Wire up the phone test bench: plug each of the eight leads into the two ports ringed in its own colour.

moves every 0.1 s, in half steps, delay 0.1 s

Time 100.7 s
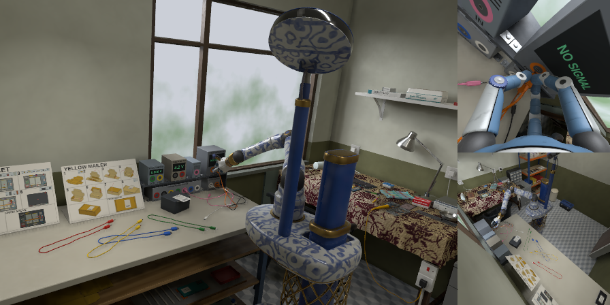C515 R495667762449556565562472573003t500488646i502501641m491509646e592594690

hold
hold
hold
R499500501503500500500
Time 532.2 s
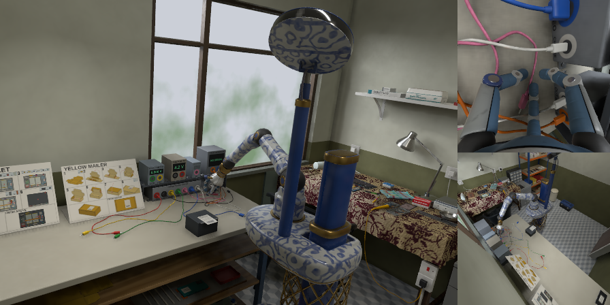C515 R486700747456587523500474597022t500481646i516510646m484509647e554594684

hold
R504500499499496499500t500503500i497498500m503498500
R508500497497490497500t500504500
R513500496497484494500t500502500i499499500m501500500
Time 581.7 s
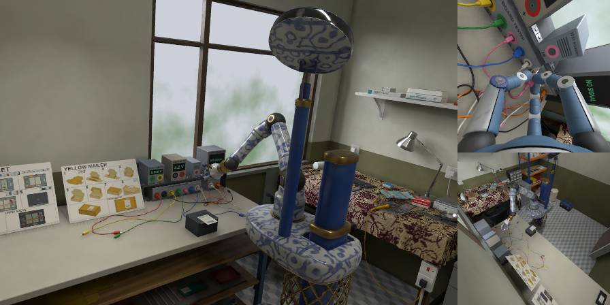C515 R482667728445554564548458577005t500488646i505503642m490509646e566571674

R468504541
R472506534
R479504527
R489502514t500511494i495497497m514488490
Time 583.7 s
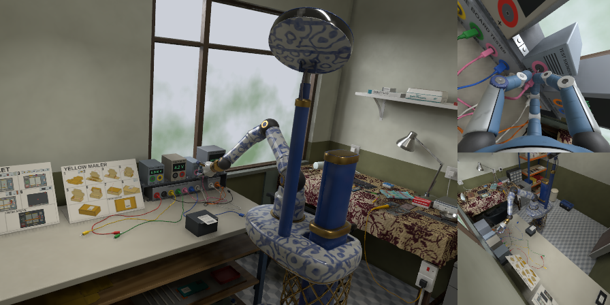C515 R472668742444548567551457574005t500488646i505503642m490509646e560580679

R492500511
R492500511
R493500510
R494498508
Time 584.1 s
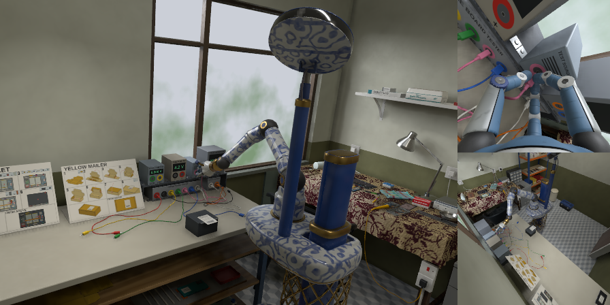C515 R470668744444549567551457574005t500488646i505503642m490508646e559581679

R494498508t500511494i496498498m513488491
R493498507t500512493i494497497m514487489
R494498506t500514492i493496496m516486488
hold
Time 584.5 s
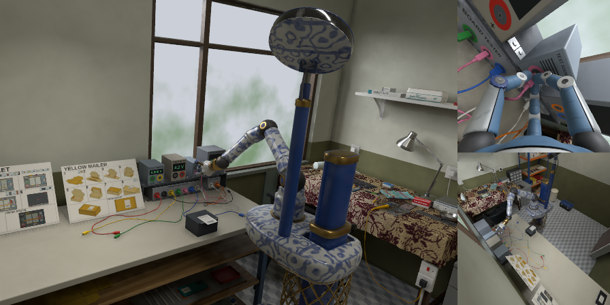C515 R469667745444549567551457574005t500488646i505503642m490508646e558582679

R497500506i494497497
hold
hold
R500500500
hold
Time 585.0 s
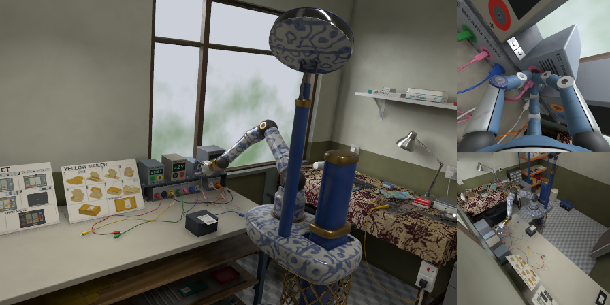C515 R469667745444549567551457574004t500488646i505503642m490508646e558582679

R499500501
hold
R500500500
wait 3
Rt500513493m516487489
Rt500506497i497498498m508493495
Rt500499500i501500500m500499500
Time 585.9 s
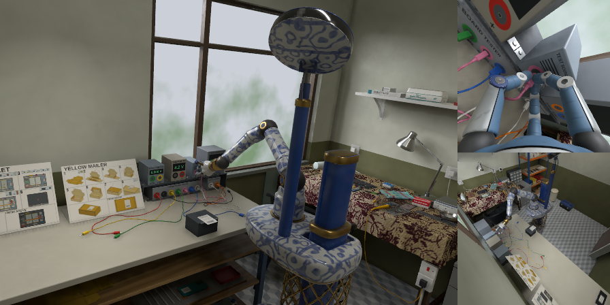C515 R469667745444548567551456574005t500488646i505503642m490508646e558582679

R499500501m499500500
R499500504t500499500i502501501m499501500
R510500493501502501500t500498499i503502500m498501499
R527502470506502506500t500499500i505503503m499498500
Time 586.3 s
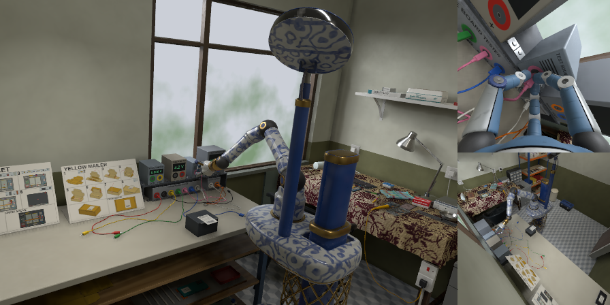C515 R469667745444548567551456574009t500486646i506504642m488509647e558582679

R527502467510502507500i503501504
R511502486513502510500t500499501i502501504m499499501
R499506499513504510500i499499502m499500500
R499506501511504508500t500504498i496498498m506496497
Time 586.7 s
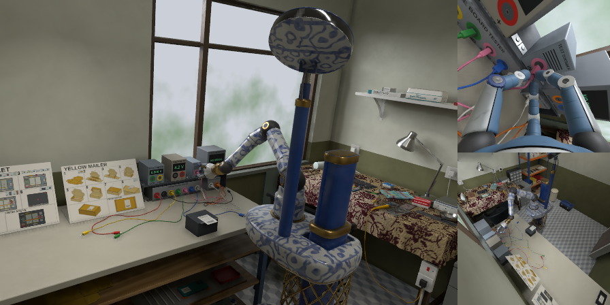C515 R473668741443540571555454570013t500484647i510506647m486508647e562582681

R500504500508502506500t500511495i489494492m514492492
Rt500505500i499500500m504498500
R500502500t500498501m498501501
Rt500504498i494497497m506496497
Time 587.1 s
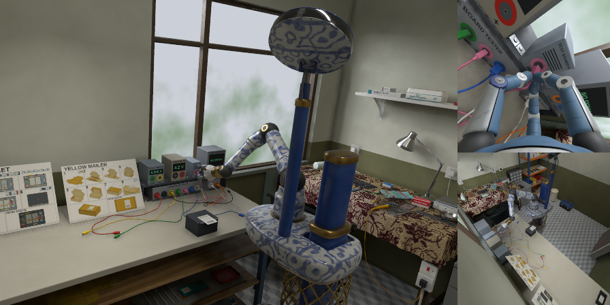C515 R473668741442534574558453567004t500489646i507504645m491506645e561586683

R497500503t500511494i485491491m515491491
R497498503t500509495i488493492m512493493
R496496504t500509496i488493493m512493493
R496498507t500510495i487493492m513493492
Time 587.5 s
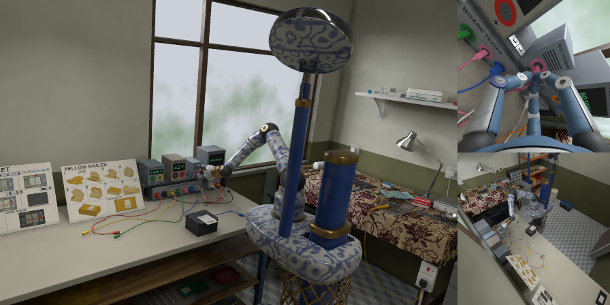C515 R473668741442534574558453567001t500490645i505503644m492505645e561586683

R493498510i487492491m514492491
R490500516t500512494i486492490m515492490
R489500517i485492490m516491490
R487500518t500513493i484491489m517491489
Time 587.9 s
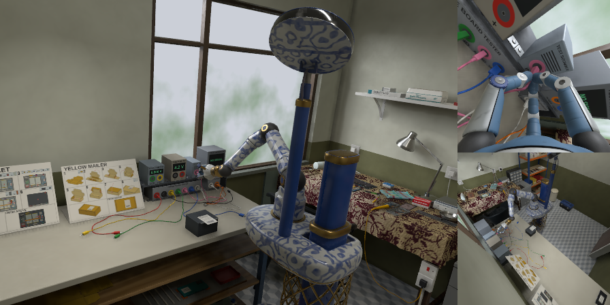C515 R472668742442534574558453567000t500490645i504502644m491504645e561586683

R489500514i485492490
R486502517t500511494i487493491m515493491
R484502518t500507497i493496496m510496495
Rt500503499i498499499m506499499
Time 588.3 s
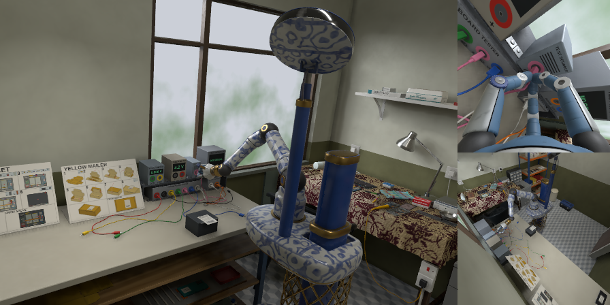C515 R472667742442535574558453567000t500490645i503501643m490503644e560586683

R484504518
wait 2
R489504514t500503499m506499499
R493502510t500499499i503502501m502502500
R494502506t500493501i511507503m495505502
